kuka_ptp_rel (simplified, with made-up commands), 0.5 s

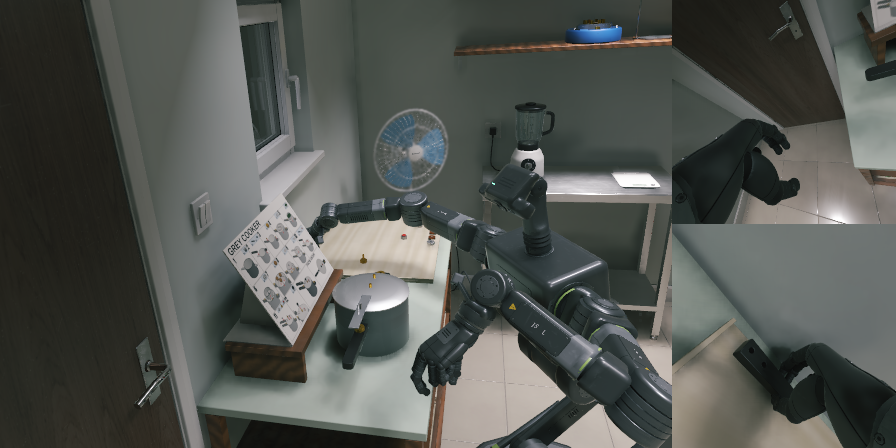R joints 120 74 -121 50 78 -47 7, 504 -779 27, -15 -30 -94, 88 -48 1, 23, tips 16 29 124, 23 67 125, 6 66 125, -9 40 59, -21 40 54. L joints 120 65 -74 122 82 -94 57, 459 259 204, 0 0 -100, -100 -3 0, 44, tips 15 -17 124, 24 -76 125, 6 -77 126, -10 -41 66, -21 -39 60. Torso joints 156. Base. Camera 833 1057 911, -22 -90 -38, -96 26 -7

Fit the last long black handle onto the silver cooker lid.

R: PTP_REL {A1 10.16, A2 10.39, A3 3.34, A4 15.91, A5 -8.50, A6 -8.57, A7 -2.91}
R: GRIP(8.2)
R: SET_thumb({thumb_x -0.5, thumb_y -5.7, thumb_z 2.3})
R: SET_index({index_x 0.8, index_y 2.7, index_z 1.7})
R: SET_middle({middle_x 0.4, middle_y 3.0, middle_z 2.3})
R: SET_ring({ring_x -1.0, ring_y 0.9, ring_z -1.3})
R: SET_little({little_x -0.7, little_y 1.7, little_z -2.8})
L: PTP_REL {A1 0.02, A2 0.20, A3 0.06, A4 0.18, A5 0.07, A6 0.01, A7 0.00}
L: GRIP(43.9)
